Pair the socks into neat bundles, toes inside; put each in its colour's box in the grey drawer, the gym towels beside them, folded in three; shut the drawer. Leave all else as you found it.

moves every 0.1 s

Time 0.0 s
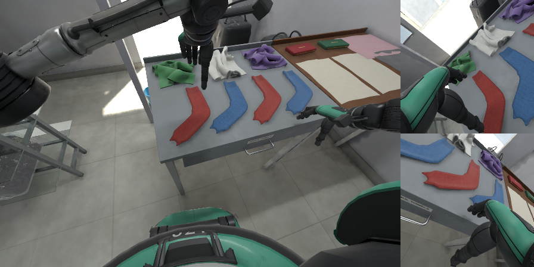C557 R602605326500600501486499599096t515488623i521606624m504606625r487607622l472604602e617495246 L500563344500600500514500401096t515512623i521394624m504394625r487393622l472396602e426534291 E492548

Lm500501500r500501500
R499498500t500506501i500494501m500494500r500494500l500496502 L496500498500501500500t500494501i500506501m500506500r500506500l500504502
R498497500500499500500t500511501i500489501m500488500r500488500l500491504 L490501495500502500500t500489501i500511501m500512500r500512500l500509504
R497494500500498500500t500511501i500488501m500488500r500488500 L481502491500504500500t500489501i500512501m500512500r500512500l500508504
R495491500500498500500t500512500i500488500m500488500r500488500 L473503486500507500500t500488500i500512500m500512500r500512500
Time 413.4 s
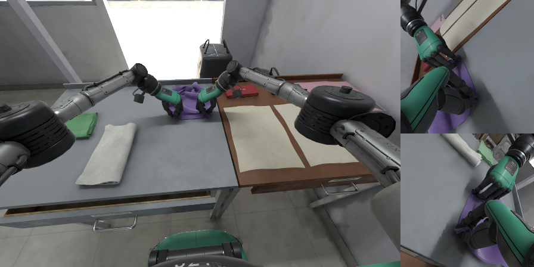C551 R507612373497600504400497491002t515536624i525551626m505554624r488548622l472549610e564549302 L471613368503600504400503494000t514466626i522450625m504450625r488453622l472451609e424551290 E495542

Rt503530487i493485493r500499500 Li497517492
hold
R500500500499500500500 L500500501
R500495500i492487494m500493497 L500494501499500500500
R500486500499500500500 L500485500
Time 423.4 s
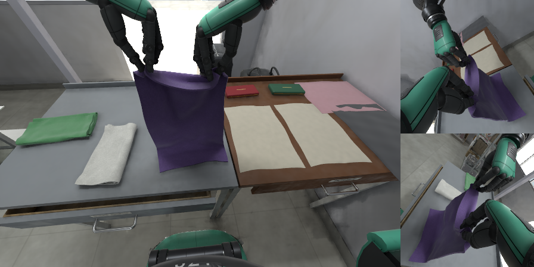C551 R507541326496600500400496509001t511538624i522552626m504555625r487548622l472549610e602517285 L472536323503600501404503473000t513464625i520448626m504450625r488453622l472451609e389519267 E495542

R498520521500501500500e495507506 L498519521501499500500
R498520521e494508507 L498520521
R498520521e493506507 L498520521
R498520521501501500500 L498520521500499500500
R498519521 L498519521
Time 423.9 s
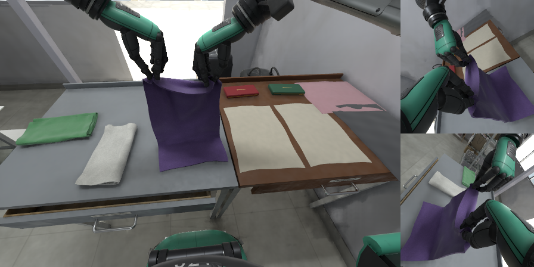C551 R506552338496600500401496510001t511538624i522552626m504555625r487548622l472549610e598520289 L470547335503600501404503472000t513464625i520448626m504450625r488453622l472451609e391523271 E495542

R498520520500501500500 L498520521
R498520521 L498520521500499500500
R498520521 L498520521
R498520521501501500500 L498520521501499500500
R498520521 L498520521501499500500
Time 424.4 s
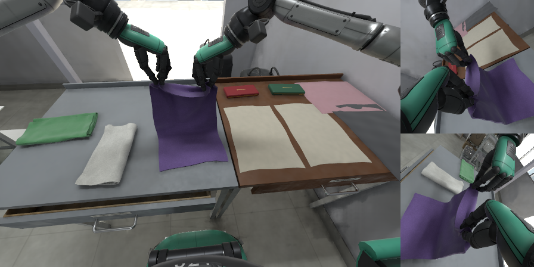C551 R505563350496600500401496511000t510538624i522552626m504555625r487548622l472549610e592525293 L469558346503600501405503470000t513464625i520448626m504450625r488453622l472451609e396527276 E495542

R498520520500501500500 L498520520
R498520520500502500500 L498520521500499500500e509504507
R498520521 L498520521501498500500
R498520521501502500500e487506507 L499519521501498500500
R498520521e486506507 L498520521
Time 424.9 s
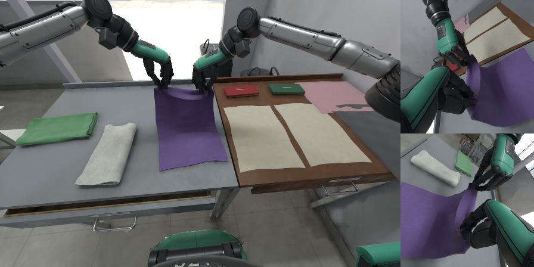C551 R504574361496600500401496514000t510538624i522552626m504555625r487548622l472549610e585530298 L468569358503600501405503468000t513464625i520448626m504450625r488453622l472451609e401531281 E495542

R498520521e484508507 L498520521500498500500
R498520521500502500500 L498519521
R498519521 L498519521501498500500
R498520520501502500500 L498520520
R498520520 L498520521501498500500
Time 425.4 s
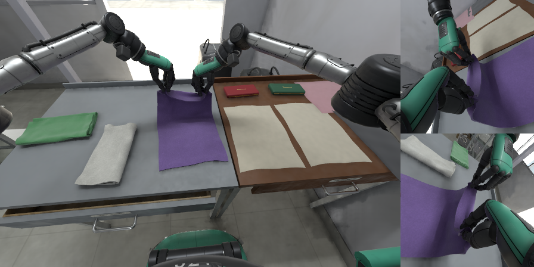C551 R503584372496600500401496517000t510538624i522551626m504555626r487548622l472549610e575535301 L467580369504600501406504465000t513464625i520448626m504450625r488453622l472451609e410535286 E495542

R498520521501502500500 L499520521
R498517519 L499517518
R499514515500501500500 L499514515500499501500
R499510511 L499510511
R499507507 L499506507501499500500
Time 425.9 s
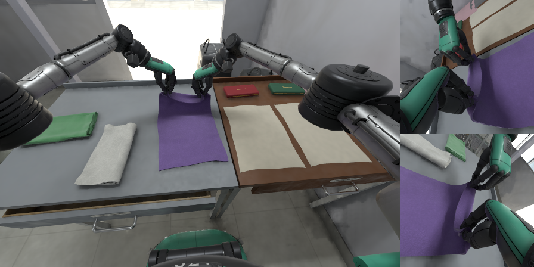C551 R502592381496600500402496518000t510538624i522551626m504555626r487548622l472549610e563540303 L466588377503600501407503464000t513464625i520448626m504450625r488453622l472451609e421539291 E495542

L499503503
hold
hold
hold
R500500500
hold
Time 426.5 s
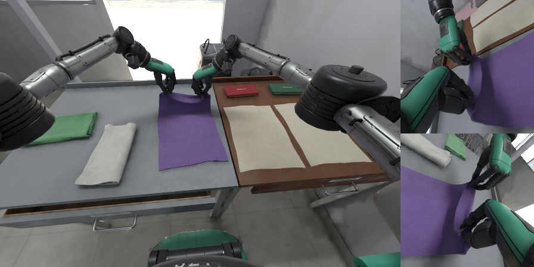C551 R502593381496600500402496518000t510538624i522551626m504555626r487548622l472549610e561540304 L466588378503600501407504463000t513464625i520448626m504450625r488453622l472451609e422539291 E495542

R500500497 L500501496500500501500
R501500494500498499500 L500502492500501501500
R502501490500496499500 L499503487499502501500
R501501487500495499500 L500505483499503501500e483500493
R502503484500494498500 L500507479499503501500e480500491
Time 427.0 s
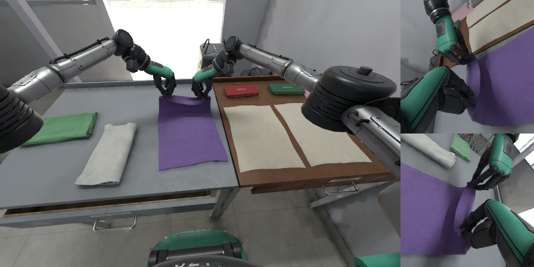C551 R502594378497600501401497514000t510538624i522551626m504555626r487548622l472549610e565540303 L466590373502600501406502466000t513464625i520448626m503450625r488453622l472451609e416540289 E495542

R503504482500493498500 L500508477499504502500
R503504481499492498500 L500509476499504502500
R503505480499493497500e512497498 L501510476499504503500
R502506481500493497500 L502510477499503503500
R502507481500493496500 L502511477499503504500
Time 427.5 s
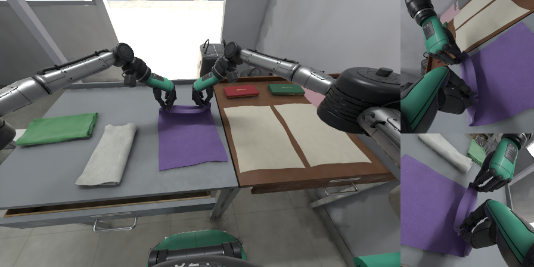C551 R504597368502600501400502500001t511538624i522552626m504555626r487548622l472549610e572540302 L467595361497600500404497472000t513464625i520448626m503450625r488453622l472451609e406541283 E495542

R503508480500493496500 L502511477498503504500
R503508481500494496500 L503512478498503504500
R503510481500494495500 L503514479499503504500
R502511481500494495500 L503514480499503505500e494499496
R503511484500495496500 L503513483499503505500e497498498
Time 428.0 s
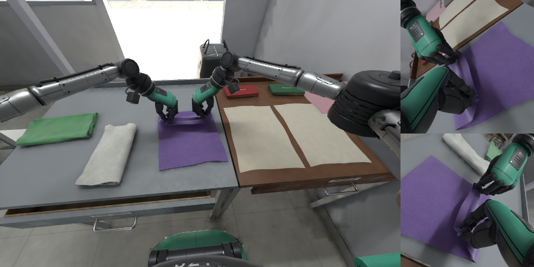C551 R505602358511599502401511489001t511538624i522552626m504555626r487548622l472549610e577541300 L468603349489599498403489478000t513464625i520448626m503449625r488453622l472451609e402542280 E495542

R503510487500496496500 L503512486499502504500e499499500
R502507491500497497500 L502510490499501503500
R501505494500498498500 L501506493499501502500
R501502497 L500503497
hold
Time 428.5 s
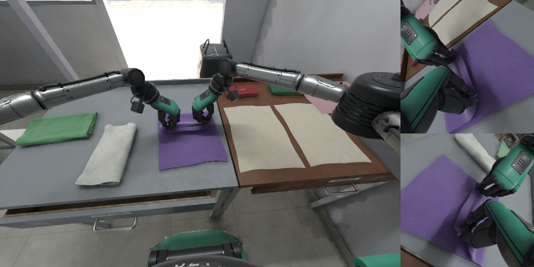C551 R506605353515599502402515484001t511538624i522552626m504555626r487548622l472549610e579541300 L469607344484599497403484480000t513463625i520448626m503449625r488453622l472451609e401542280 E495542

hold
hold
hold
R500501502
R500502504 L499500499
R500501505 L499501499
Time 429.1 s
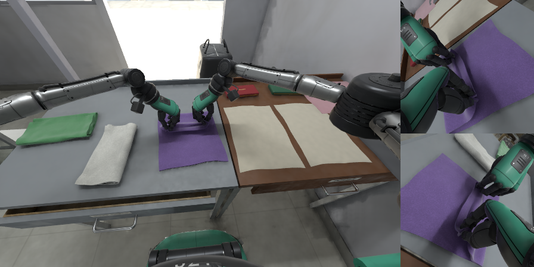C551 R506606354515599502402515484001t511538624i522552626m504555626r487548622l472549610e578541300 L469607344484599497403484480000t513463625i520448626m503449625r488453622l472451609e401542280 E495542

R500501505
L500501500
hold
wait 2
R502499501t507525490i498485494m500493497r500501500l500502500 L498499500t505472488i499516493m501506497r500498500l499498500
R503499501t505509496i499499498m500503499r499509500l498509501 L497499500t504488495i501502498m501495499r499489501l498492501
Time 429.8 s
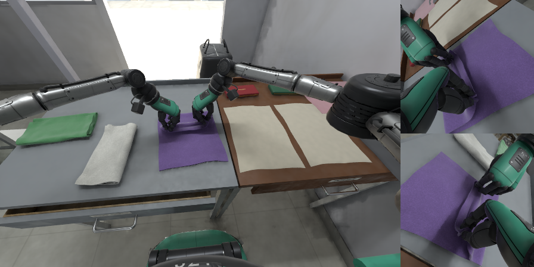C551 R506606355515599502402515484001t511538624i522552626m504555626r487548622l472549610e577542300 L469607344484599497403484480000t512463625i519448626m504449625r488452622l472451609e401542280 E495542

R503499500t504490500i499515501m500513500r499519501l499520501 L496499499t503508499i503486500m501487500r499476502l499481501
R504500500t504483500i499519500m500515499r500521500l500521500 L496500499t504516500i504485500m500484500r499475501l500479500
R504499500t503480501i498519499m500515500r501513499l501514499e502495500 L496499499t502520500i502481499m500482500r501485499
R503498500t501488501i499511498m500508500r501509499l501507499 L497498500t501512500i501489499m500489500r501495498l501492499
R503496500t500496500i500503499m500502500l501504499 L497496500t500504500i500495500m500495500l501495500
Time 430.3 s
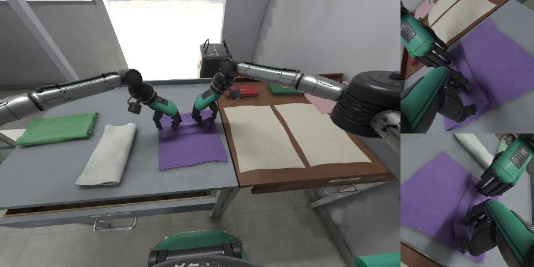C551 R508606356515599502402515484038t515521624i521574626m504573625r487570621l472572610e578541300 L467607344484599497403484480037t515479624i521427625m504428625r487427622l472428609e400542279 E495542

R503494500m500499500r500503500 L497494499t500499500l501497500
R502491500t500501500i500498500 L498492498
R502489497 L499490496i500501500
R503488491500500501500 L500488491500500499500
R505488485500500502500 L500488486501501497500
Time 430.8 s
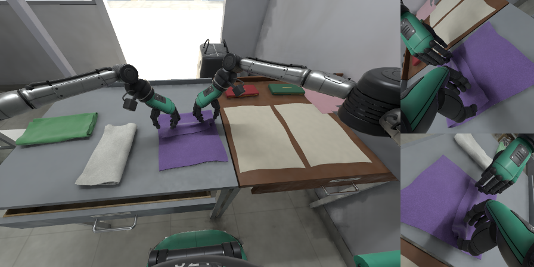C551 R509602354514599503402514484037t515521624i521572625m504573625r487573621l473575609e581539299 L466603342485599497403484480036t515479624i521427626m504427625r487427622l472425609e398541277 E495542

R507492477499500503500 L502491479501501496500
R507495473499500504500 L503496475500501496500
R505498481499500503500 L503499482500500497500
hold
L500500500
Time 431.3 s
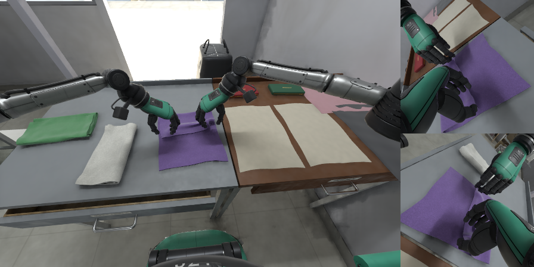C551 R512599345509600502402510484037t515521624i521572625m504572625r487573621l473575609e591539295 L467600333490600499402490481036t515479624i521427626m504427625r487427622l472425609e392541272 E495542

hold
hold
hold
R502500501500500502500t500494500i500506500m500506500r500506500l500506500 L501499495500501499500
R504500504499499503500t500489500i500512500m500512500r500512500l500512500 L501500490500501498500
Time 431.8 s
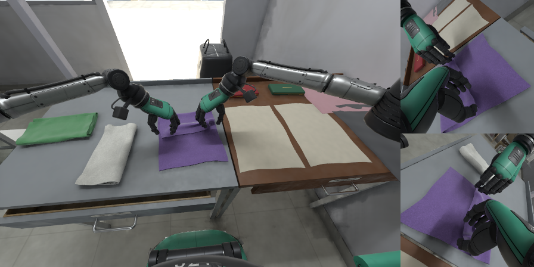C551 R512599345509600502402509484038t515520624i521573625m504574625r487574621l473576609e591539295 L467600333491600498402491481036t515479624i521427626m504427625r487427622l472425609e392541272 E495542

R506500507498498505500t500489500 L502501485501501496500e491499490
R506499509498498507500 L503501480501501495500
R507500511498498510500 L504501475501501494500
R507500513498498511500 L505503472501501494500
R506501514498497512500 L505504471500501495500
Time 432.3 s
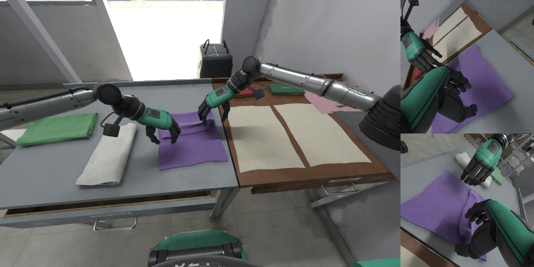C551 R515600350494600498402494480060t515509624i521584625m504584625r487584621l473587609e591544294 L469602322500600501401500483036t515479624i521427626m504427625r487427622l472425609e385542264 E495542

R503502515498497512500 L505506472500500496500
R501504514497497513500 L504509473500500498500
R500507513497496513500e483511506 L504511474
R500510510498497509500 L503513479
R500510507499499505500 L502514486e498501496
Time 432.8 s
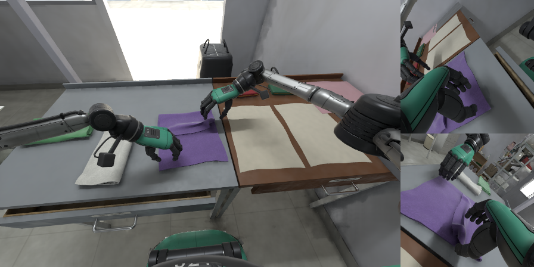C551 R515602357473596492407472475060t515509624i521584625m504584625r487585621l473587609e584550296 L472606308503600501401503483036t515479624i521427626m504427625r487427622l472425609e381544257 E495542

R500509504 L501512492
R500507501 L501509496
R500504500500500500500 L500505498
hold
R500500500
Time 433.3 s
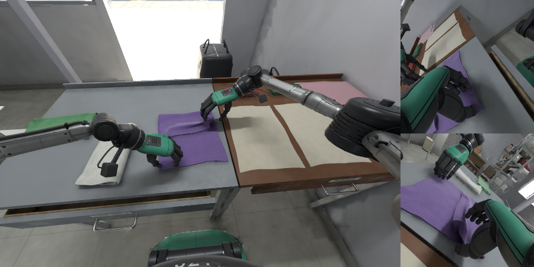C551 R515605358471595492408469475060t515509624i521584625m504584625r487585621l473587609e581552297 L472611306503600500401503483036t515479624i521427626m504427625r487427622l472425609e381544256 E495542

hold
Rt500504500i500497500m500497500r500497500l500497500
R501503500499500504500t500507500i500495500m500495500r500495500l500495500
R501506501498500507500i500495500r500495500l500495500
R498507501498500508500t500505500i500495500m500495500r500495500l500495500
R493505500498500507500t500504500i500495500m500495500r500495500l500495500
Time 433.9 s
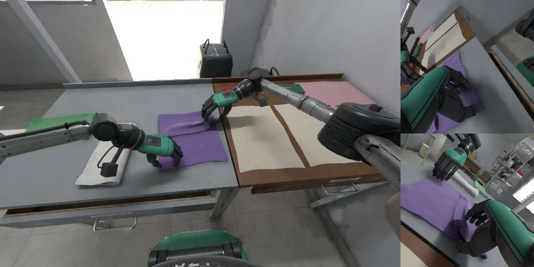C551 R514608358462592489411460476047t515516624i521578625m504578625r488578621l473580609e579555297 L472611306503600500401503483036t515479624i521427626m504427625r487427622l472425609e381544256 E495542

R492503500498500506500i500495500m500495500r500495500l500495500
R492502500499500505500t500504500i500495500m500495500r500495500l500495500
R494501501t500504500i500496500m500495500r500495500l500495500
R497500501t500504500i500496500m500495500r500495500l499495500
R499500501t499504500i500496500m500495500r500495500l499495500
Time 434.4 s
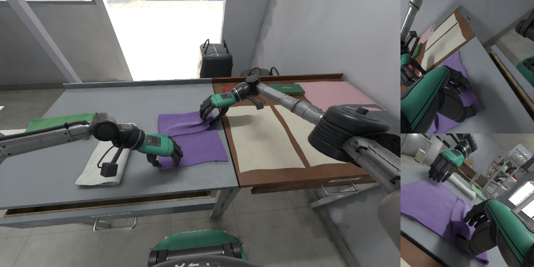C551 R511609359457589488414455477034t516522624i521571625m504570625r488571621l473572609e575557297 L472611306503600500401503483036t515479624i521427626m504427625r487427622l472425609e381544256 E495542

R501501501t499504500i500496500m500495500r500495500l500495500
R502501501t500505500i500496500m500495500r500495500l500495500
R504501501t500505500i500496500m500495500r500495500l500495500
R504501500t500505500i500496500m500495500r500495500l500495500
R503501500t500505500i500496500m500495500r500495500l500495500
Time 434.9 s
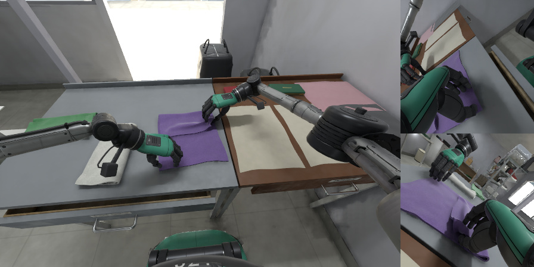C551 R512609359457589488414455477021t515528625i521565625m504563625r488563622l472564609e575557297 L472611306503600500401503483036t515479624i521427626m504427625r487427622l472425609e381544256 E495542

R503500501t500505500i500495500m500495500r500495500l500495500
R503500501t500505500i500495500m500495500r500495500l500495500
Rt500505500i500495500m500495500r500495500l500495500
R501501500t500505500i500495500m500495500r500495500l500495500
Rt500505500i500495500m500495500r500495500l500495500
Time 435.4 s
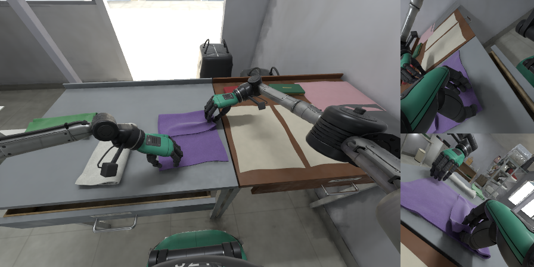C551 R513610360457589488414455477007t515535625i521558626m504555625r487555622l472557609e574557297 L472611306503600500401503483036t515479624i521427626m504427625r487427622l472425609e381544256 E495542

Rt500506500i500495500m500495500r500495500l500495500
R500499500t500506500i500494500m500495500r500495500l500495500
Rt500507500i500494500m500495500r500495500l500495500
Rt500508499i500493499m500494500r500495500
Ri500492498m500495499r500497500
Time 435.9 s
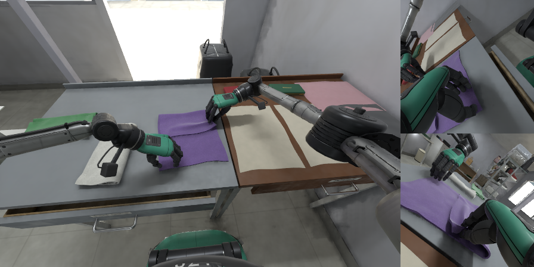C551 R513610360457589488414455477000t515537626i521554627m504550627r487548622l472550609e574557297 L472611306503600500401503483036t515479624i521427626m504427625r487427622l472425609e381544256 E495542

Rt501513496i500492497m501495497
Rt501520493i499489496m501494496
Rt502525491i498486495m501493496
hold
R501499499
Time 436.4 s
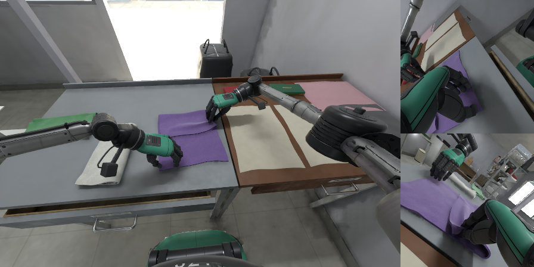C551 R513610360457589488414455476000t515538626i520553626m504550627r487547622l472549609e574557297 L472611306503600500401503483036t515479624i521427626m504427625r487427622l472425609e381544256 E495542

R502499498
R503499498
R504499497
R503498497
hold
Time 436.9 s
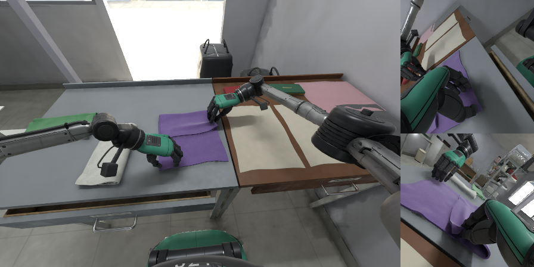C551 R515609358457589488414455476000t515538626i520553626m504550627r487547622l472549609e577557296 L472611306503600500401503483036t515479624i521427626m504427625r487427622l472425609e381544256 E495542

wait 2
Rt502521493i500489496m501495497r500502500l499502500
R501499500t501506497i501501499m500506499r499512501l498508501
R502498500t500489498i501515500m500518499r499524502l499519501
R504497500t500482499i499518500m500523501r499522500l500521500
R505496500t500479499i499519498m500517499r501515499l501515499
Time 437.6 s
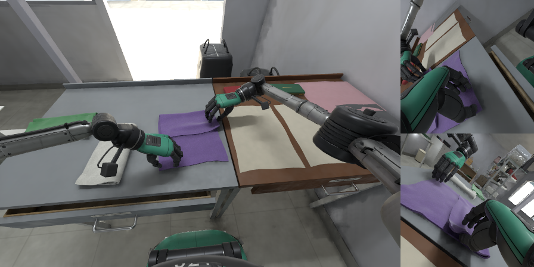C551 R516608358457589488414455476026t515527625i521568626m504569627r486569623l471569610e578557296 L472611306503600500401503483036t515479624i521427626m504427625r487427622l472425609e381544256 E495542

R506495501t500489500i500509499m500507499l501508499
R506492501i500502499l501504499
R505491500t500501500
R502491496500500498500t500501500
R500492491501501496500
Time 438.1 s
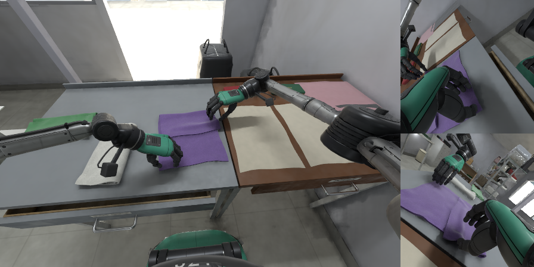C551 R518604358459590488413457477036t515521624i521572625m504573625r488573622l473575609e581556296 L472611306503600500401503483036t515479624i521427626m504427625r487427622l472425609e381544256 E495542

R500492485501501494500e526490491
R499490479502502493500
R499490474502502491500
R499491470503503489500
R499495468502503490500
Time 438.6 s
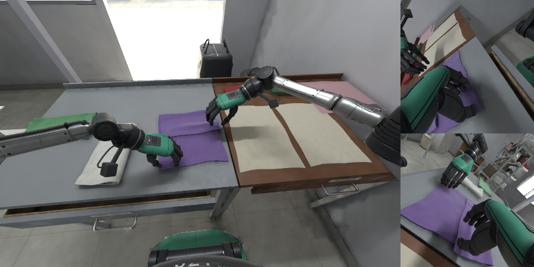C551 R518600345474596494406473479036t515521624i521572625m504573625r488573622l473575609e597549289 L472610306503600500401503483036t515479624i521427626m504427625r487427622l472425609e381544256 E495542

R499498467502502492500
R500501468501501493500e519490486
R501502468501501493500e516489488
R501503468501501493500e515492487
R501505468501501494500e513493488
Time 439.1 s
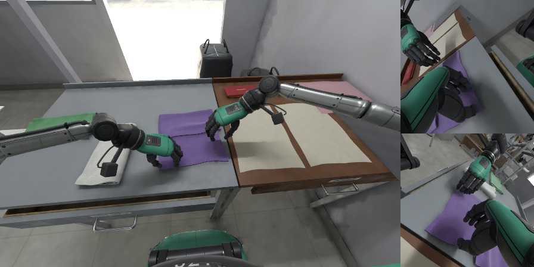C551 R519602328487599498403487481036t515521624i521572625m504573625r488573622l473575609e607544281 L472611306503600500401503483036t515479624i521427626m504427625r487427622l472425609e381544256 E495542

R501507470501501494500
R501509471501502493500
R501511475501502494500
R501512482500501496500
R501512489500500498500
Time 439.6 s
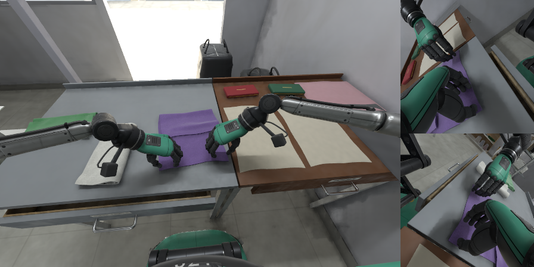C551 R520607316497600499401497484036t515521624i521572625m504573625r488573622l473575609e611543277 L472610306503600500401503483036t515479624i521427626m504427625r487427622l472425609e381544256 E495542

R500509494 L500500500
R500505497
hold
hold
R499501502 L500502501
R499503504 L500503502
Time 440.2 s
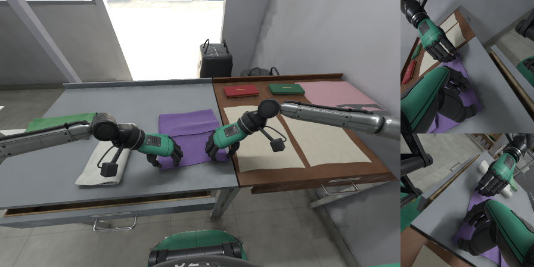C551 R520610315497600500401497484036t515521624i521572625m504573625r488573622l473575609e611544276 L472611306503600501401503483036t515479624i521427626m504427625r487427622l472425609e381545256 E495542

R498504504 L500504502
R498504503 L500503502
R499502502 L500502501
hold
hold
hold
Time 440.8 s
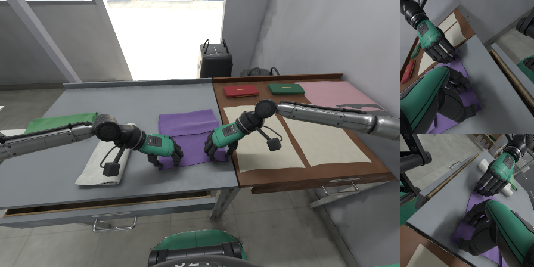C551 R519611316497600500401497484036t515521624i521572625m504573625r488573622l473575609e610544277 L472612306503600500401503484036t515479624i521427626m504427625r487427622l472425609e382545257 E495542

R500500500 L500500500
R500501500 L500501500
R500502500 L500502500
R500503500 L500503500
R500503500 L500503500
R500503499 L500503500
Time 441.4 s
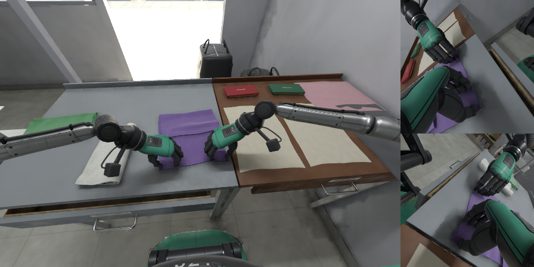C551 R519612317497600500401497484036t515521624i521572625m504573625r488573622l473575609e610545278 L472613307503600501401503483036t515479624i521428626m504427625r487427622l472425609e382546257 E495542

R500503500
Lt499500501
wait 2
Li500500499
Rt500505500i500496500m500495500r500494500l500494500 Lt500494500i500506500m500505500r500505500l500504500
R498502499 L502503500i500505500
R497502499i500496500r500494500l500494500 L503502500t500493499m500505500r500505500l500505500
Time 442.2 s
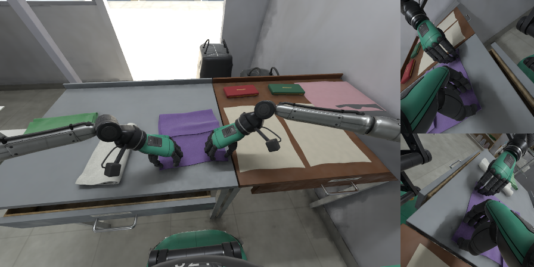C551 R519612317497600500401497484032t515523624i521570625m504570625r488569622l472570609e610545278 L472613307503600501401503483031t515477625i521431626m504430625r487431622l472428609e382546258 E495542

R497503499t500505500i500496500m500495500r500494500l500495500 L503502501t500493500i500506500m500505500r500505500l500505500
R497502499i500496500m500495500r500494500l500495500 L503502501t500494500m500505500r500505500l500505500
R496502499t500505500i500496500r500494500l500495500 L503502500t500495500i500506500m500505500r500505500l500505500
R496503499t500505500i500496500m500495500r500494500l500496500 L503503500t500494500i500506500m500506500r500506500l500505500
R497503499t500505500i500496500m500495500r500494500l500496500 L503502500t500494500i500506500m500506500r500505500l500506500
